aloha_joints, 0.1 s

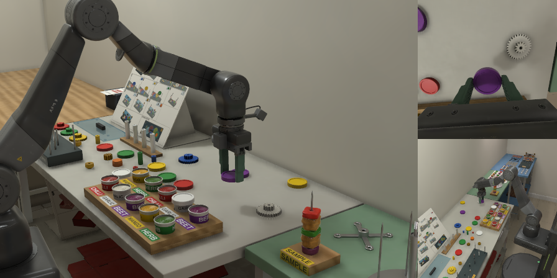R joints 1 43 70 0 66 -7, 632 -74 89, 0 -1 -100, 11 -99 1, 55. Torso joints 433. Base. Camera -24 -1276 629, 42 85 -31, 89 -45 -2
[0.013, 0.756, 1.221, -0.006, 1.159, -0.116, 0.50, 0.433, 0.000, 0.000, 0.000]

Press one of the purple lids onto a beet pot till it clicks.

[0.053, 0.693, 1.320, -0.007, 1.124, 0.010, 0.41, 0.433, 0.000, 0.000, 0.000]
